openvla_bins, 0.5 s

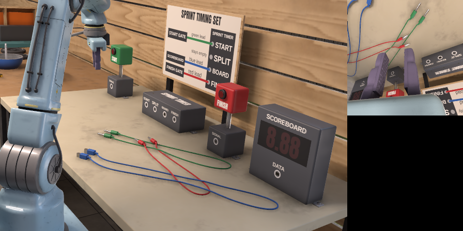R -246 -165 1397, -2 94 34, -32 -32 89, 26. Base. Camera 552, 8 -95 -30

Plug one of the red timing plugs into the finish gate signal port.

159 171 136 145 46 84 91 128 128 128
